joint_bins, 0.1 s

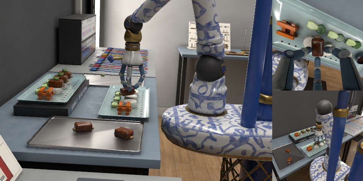R joints -55 14 -80 130 20 50 60, 356 -95 86, 0 3 -100, -14 -99 -3, 32, tips 0 -27 146, 23 14 147, -16 9 144. Torso joints 499. Base. Camera 305 1345 450, 2 -97 -26, -100 -3 5

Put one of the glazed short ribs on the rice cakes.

153 136 135 122 136 132 123 31 128 128 128 128 128 128 128 128 128 128 128 128 128
